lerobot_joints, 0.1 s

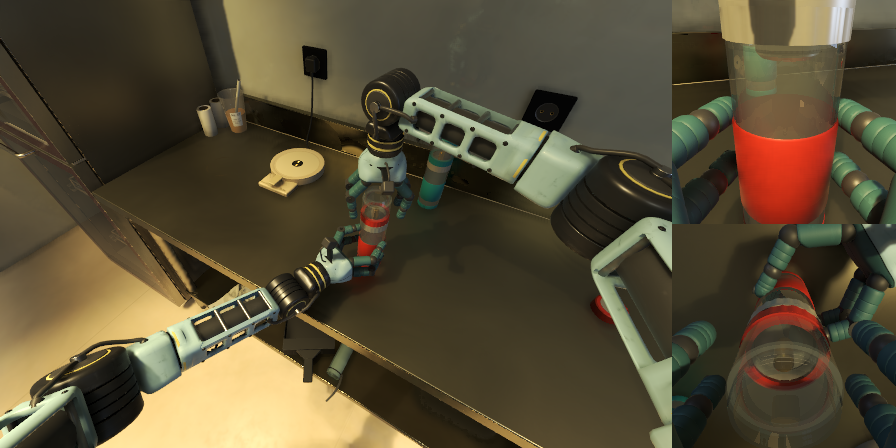R joints 88 25 -83 71 -94 96 141, 566 -129 179, 0 0 -100, 9 100 0, 76, tips 19 -46 131, 19 47 131, -19 47 131, -19 -45 131. L joints 42 15 -77 68 -139 -17 -84, 565 -123 72, 55 -83 0, -83 -55 0, 50, tips 18 34 131, 19 -33 131, -19 -33 131, -19 34 130. Torso joints 687. Base. Camera 134 -7 588, 69 -6 -72, -9 -100 0
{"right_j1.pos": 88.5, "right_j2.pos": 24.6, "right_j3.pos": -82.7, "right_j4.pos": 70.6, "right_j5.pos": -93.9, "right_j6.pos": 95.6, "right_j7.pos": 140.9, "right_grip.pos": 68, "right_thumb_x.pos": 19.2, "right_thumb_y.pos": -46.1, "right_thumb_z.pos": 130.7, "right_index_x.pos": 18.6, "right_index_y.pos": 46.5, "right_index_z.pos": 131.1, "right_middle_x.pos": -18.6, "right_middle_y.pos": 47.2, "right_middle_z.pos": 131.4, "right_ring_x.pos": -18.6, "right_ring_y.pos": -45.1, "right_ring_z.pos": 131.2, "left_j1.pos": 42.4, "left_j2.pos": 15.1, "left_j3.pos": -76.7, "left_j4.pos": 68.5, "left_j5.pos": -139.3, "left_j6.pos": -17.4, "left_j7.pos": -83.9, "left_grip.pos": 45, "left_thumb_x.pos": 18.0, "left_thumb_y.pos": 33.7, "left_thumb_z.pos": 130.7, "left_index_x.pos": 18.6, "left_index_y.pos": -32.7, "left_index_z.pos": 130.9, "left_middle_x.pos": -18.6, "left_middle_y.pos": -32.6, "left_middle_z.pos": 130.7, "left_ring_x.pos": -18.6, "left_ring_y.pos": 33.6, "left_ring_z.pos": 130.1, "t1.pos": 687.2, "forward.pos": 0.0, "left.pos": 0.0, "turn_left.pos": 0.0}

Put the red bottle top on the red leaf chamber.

{"right_j1.pos": 93.7, "right_j2.pos": 25.1, "right_j3.pos": -80.3, "right_j4.pos": 70.1, "right_j5.pos": -90.9, "right_j6.pos": 101.6, "right_j7.pos": 130.4, "right_grip.pos": 71, "right_thumb_x.pos": 18.2, "right_thumb_y.pos": -47.4, "right_thumb_z.pos": 130.8, "right_index_x.pos": 18.6, "right_index_y.pos": 47.5, "right_index_z.pos": 130.9, "right_middle_x.pos": -18.6, "right_middle_y.pos": 47.0, "right_middle_z.pos": 131.4, "right_ring_x.pos": -18.6, "right_ring_y.pos": -47.5, "right_ring_z.pos": 131.4, "left_j1.pos": 42.2, "left_j2.pos": 15.0, "left_j3.pos": -76.3, "left_j4.pos": 68.3, "left_j5.pos": -139.4, "left_j6.pos": -17.0, "left_j7.pos": -84.5, "left_grip.pos": 31, "left_thumb_x.pos": 18.6, "left_thumb_y.pos": 5.6, "left_thumb_z.pos": 123.4, "left_index_x.pos": 21.6, "left_index_y.pos": 11.2, "left_index_z.pos": 110.9, "left_middle_x.pos": -15.6, "left_middle_y.pos": 11.9, "left_middle_z.pos": 109.6, "left_ring_x.pos": -15.6, "left_ring_y.pos": -10.9, "left_ring_z.pos": 109.6, "t1.pos": 687.0, "forward.pos": -0.1, "left.pos": 0.0, "turn_left.pos": 0.0}
